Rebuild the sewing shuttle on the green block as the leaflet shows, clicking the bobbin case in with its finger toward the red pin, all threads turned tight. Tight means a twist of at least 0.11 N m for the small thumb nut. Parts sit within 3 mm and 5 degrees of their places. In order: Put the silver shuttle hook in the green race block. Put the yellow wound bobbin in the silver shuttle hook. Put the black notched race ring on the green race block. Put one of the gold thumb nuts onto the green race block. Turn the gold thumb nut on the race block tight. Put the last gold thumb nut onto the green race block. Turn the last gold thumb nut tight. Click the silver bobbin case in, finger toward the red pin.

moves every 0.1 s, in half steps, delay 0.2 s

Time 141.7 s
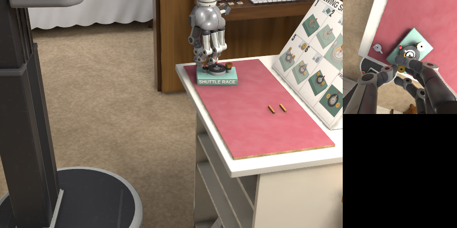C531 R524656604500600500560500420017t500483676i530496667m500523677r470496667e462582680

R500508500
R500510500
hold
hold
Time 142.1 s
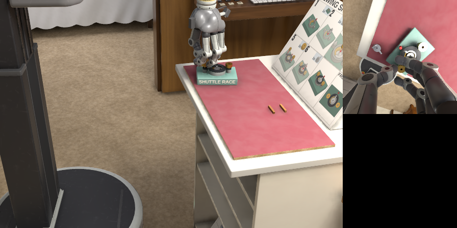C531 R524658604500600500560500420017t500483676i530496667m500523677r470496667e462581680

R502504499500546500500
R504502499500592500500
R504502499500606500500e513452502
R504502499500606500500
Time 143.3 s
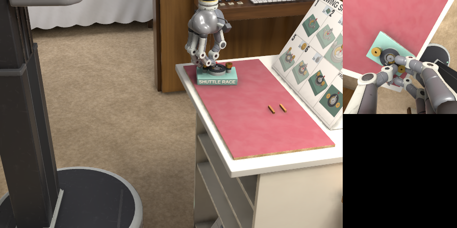C531 R526658604500600500410500456017t500483675i530496667m500523677r470496667e469558678

R499502496500600500500e508472491
R499500498501600502500
R497500499501600502500e510472486
R497502499498600501500
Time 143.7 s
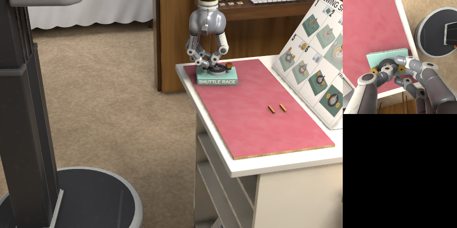C531 R526658603501600500405500532017t500483675i530496667m500524677r470496667e472550676

R497500499498600501500
R497500499500600500500e508476487
R497502499500600500500
R498500501500598500500e506476487
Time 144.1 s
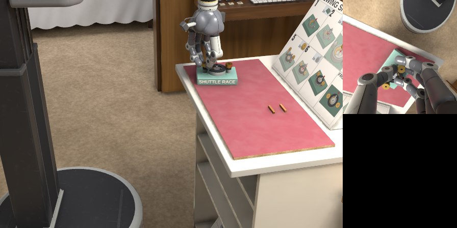C531 R525658603500600500455500589017t500483675i530496667m500524677r470496667e474543673

R498500501500598500500e511456475
R496502501500596500500e519420449
R499500503500594500500e519424448
R499498503500594500500
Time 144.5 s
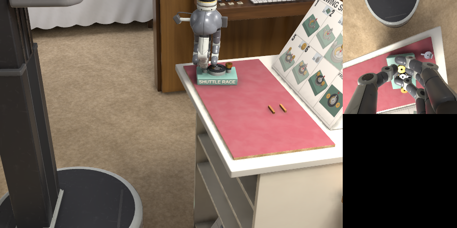C531 R524658603500600500530500595017t500483675i530496667m500523677r470496667e475536669

R499500504500596500500
R501500504500596500500
R501500502500596500500e501496496
R501500504500596500500
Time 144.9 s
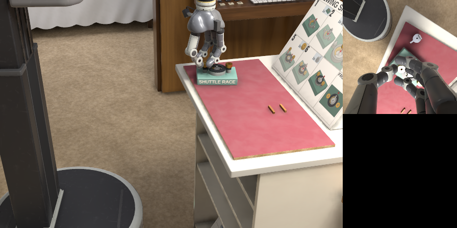C531 R524658603500600500586500550017t500483676i530496667m500523677r470496667e478524662

R503500503500580500500
R502500499500542500500
R502500499
hold
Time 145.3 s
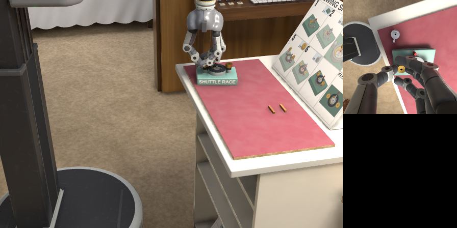C531 R524658604500600500599500483017t500483676i530496667m500523677r470496667e478523661

hold
Rt500491500m500503500
Rt500489499m500505500
Rt500489499m500506500
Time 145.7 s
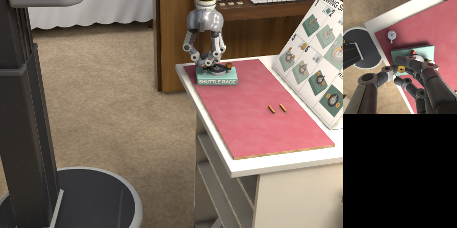C531 R524658604500600500598500478017t500483676i530496667m500523677r470496667e478523661

Rt500494500m500503500
Rt500500501m500500501
Rt500503501m500498501
hold
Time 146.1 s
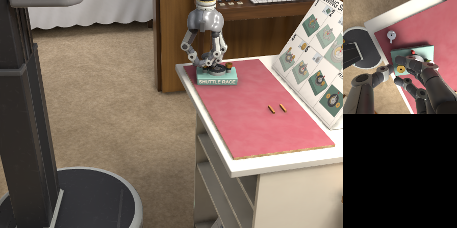C531 R524658604500600500598500478033t500472675i530496667m500528677r470496667e478523661

hold
hold
R501496497500458500500e497504505
R501494497500416500500
R501496497500404500500
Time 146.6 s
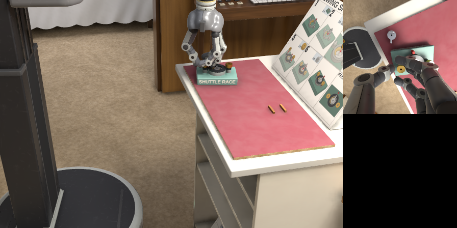C531 R524658604500600500598500478028t500475676i530496667m500527678r470496667e478523661

R501498497501406502500e501508504
R501500497501406502500
R500502500500408500500e498508507
R499500498500406500500
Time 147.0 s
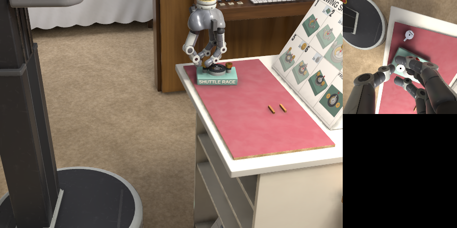C531 R524657603500600500589500545028t500475676i530496667m500527678r470496667e477524661

R501498497500404500500e498510507
R504500499500404500500e494520519
R503500501500404500500e494524519
R500500500500402500500
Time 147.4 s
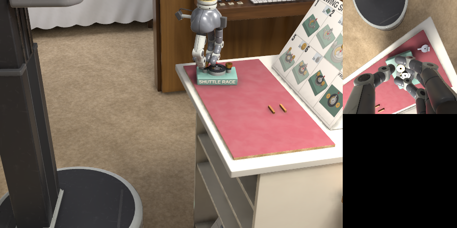C531 R525657603499600500536500593028t500475676i530496667m500527678r470496667e477526663

R500500500500402500500e497512509
R502500499500404500500e492530521
R503500501500404500500e483570544
R501502502500404500500e474602555
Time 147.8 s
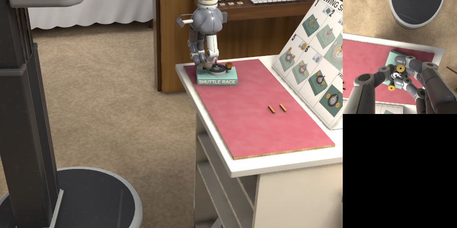C531 R525657603499600500461500592028t500475676i530496667m500527678r470496667e476530666

R501500502502402499500e478590541
R501500502502402499500
R500500500502402499500e490534514
R498502501500402500500
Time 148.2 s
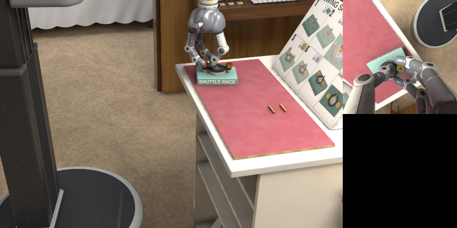C531 R525657604499600500409500541028t500475676i530496667m500526678r470496667e472547675

R498500501499400498500
R499500503502398499500e487538513
R500500500500398500500
R500500500500398500500
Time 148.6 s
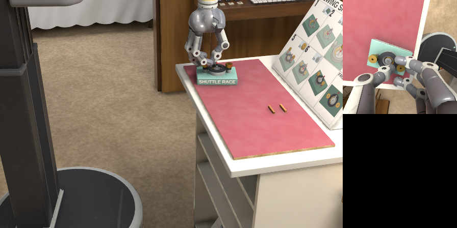C531 R525657604500600499406500465028t500475676i530496667m500526678r470496667e469554678

R498500501502398499500e488542508
R496500501502398499500
R497500499500398500500
R497500499500396500500e488548502
